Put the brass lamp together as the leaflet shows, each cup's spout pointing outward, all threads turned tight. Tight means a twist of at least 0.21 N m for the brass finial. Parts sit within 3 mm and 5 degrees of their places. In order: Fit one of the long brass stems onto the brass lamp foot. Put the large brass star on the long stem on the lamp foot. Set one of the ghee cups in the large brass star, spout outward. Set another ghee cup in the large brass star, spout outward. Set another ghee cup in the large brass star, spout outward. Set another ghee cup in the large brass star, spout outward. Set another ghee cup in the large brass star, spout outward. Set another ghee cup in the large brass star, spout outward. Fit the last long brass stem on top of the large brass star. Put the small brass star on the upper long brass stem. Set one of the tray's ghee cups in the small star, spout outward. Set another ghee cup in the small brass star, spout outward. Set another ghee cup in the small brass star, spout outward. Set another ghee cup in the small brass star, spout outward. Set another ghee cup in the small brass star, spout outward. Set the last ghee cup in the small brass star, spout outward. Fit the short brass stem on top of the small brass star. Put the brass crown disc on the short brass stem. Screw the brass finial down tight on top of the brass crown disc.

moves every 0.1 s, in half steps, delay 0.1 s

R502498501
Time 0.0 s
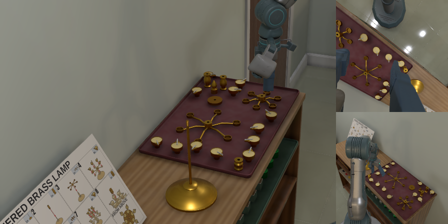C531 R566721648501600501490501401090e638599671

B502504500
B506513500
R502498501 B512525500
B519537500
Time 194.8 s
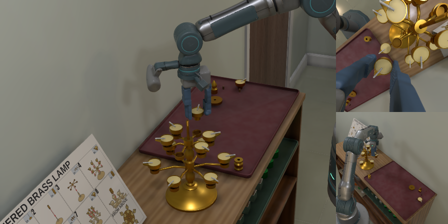C531 R502723613500600501400500493040e593638628

R500488477497518501500
hold
hold
hold
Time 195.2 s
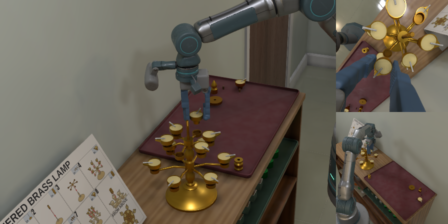C531 R501722610500600500400500501040e593638627

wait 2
R502496505
hold
R502498505
R503498503
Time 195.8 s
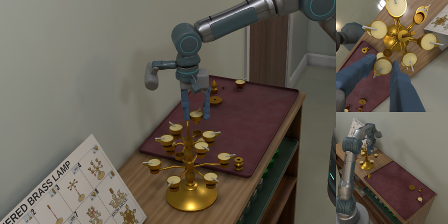C531 R501722611500600500400500501040e593638627

hold
hold
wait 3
R502504488503500499500
R503510474
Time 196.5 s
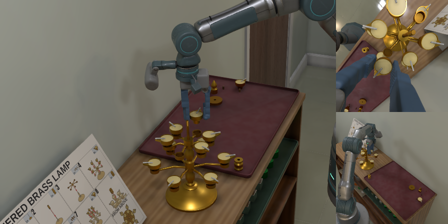C531 R501722610500600500400500501040e593638626

R503516469503498499500
R501516479
R501514492
R503512499
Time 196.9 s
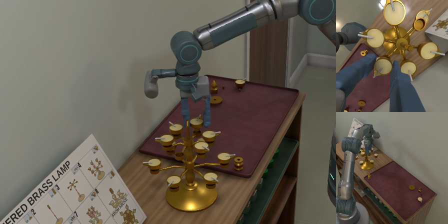C531 R501726605501600502400501500040e591640624

R504512501
R504512501
hold
hold
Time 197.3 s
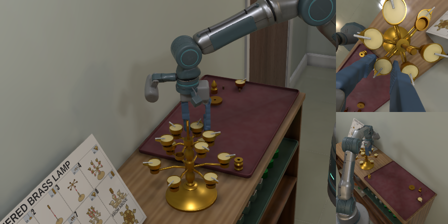C531 R501729605501600501400501500040e591640624

hold
R504498501500500500511
hold
hold
